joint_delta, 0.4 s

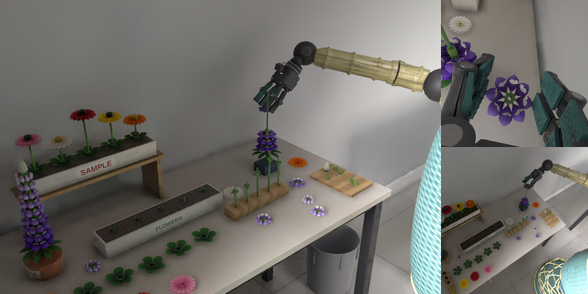R joints 89 31 102 80 115 65 -40, 892 26 215, 7 71 -70, 99 -10 0, 59. Torso joints 494. Camera -431 1015 863, 77 -46 -45, -52 -85 -2

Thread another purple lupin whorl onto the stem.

R564503500552476493636499
